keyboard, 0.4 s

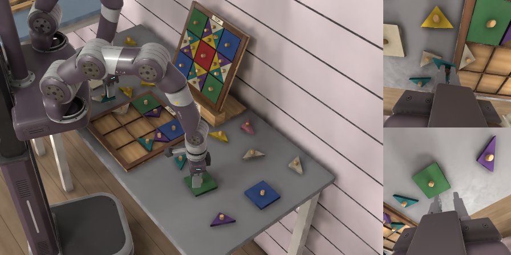R 26 1309 1109, 0 100 0, 17 0 -99, 32. L -313 1309 1557, -1 100 1, 58 2 -82, 13. Base. Camera 1389, 1 69 72, 100 -1 0

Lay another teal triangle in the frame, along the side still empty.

R> d41 r1 s53 e3 L> d20 f1 s76 e16 x13
